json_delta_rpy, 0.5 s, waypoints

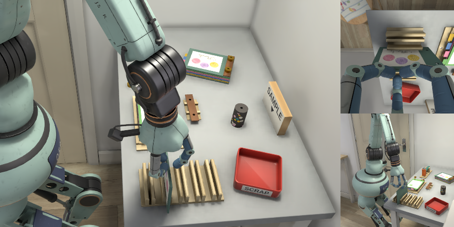R 305 -204 920, 14 0 -99, 51 86 7, 13, tips 0 -12 132, 11 6 133, -17 10 147. Base. Camera 199 -667 1558, 15 68 -72, 99 -14 7

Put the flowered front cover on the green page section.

{"arm": {"position": {"x": 2.4, "y": -0.1, "z": -24.7}, "thumb": {"thumb_x": 0.0, "thumb_y": 0.0, "thumb_z": -0.2}, "index": {"index_x": 0.1, "index_y": -0.4, "index_z": -0.3}, "middle": {"middle_x": 0.7, "middle_y": -0.5, "middle_z": -0.8}}, "base": {"forward": -0.1, "left": -0.1, "turn_left": 0.0}}
